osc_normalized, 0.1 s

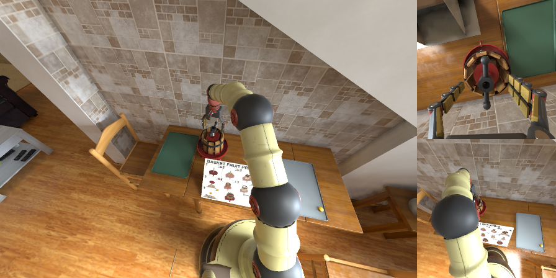R 713 228 1021, -1 0 -100, 27 96 0, 110. Base. Camera 56 202 1748, 61 5 -79, 9 -100 0

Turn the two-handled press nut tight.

[0.000, 0.000, 0.000, 0.000, 0.000, 0.000, -0.73, 0.000, 0.000, 0.000]
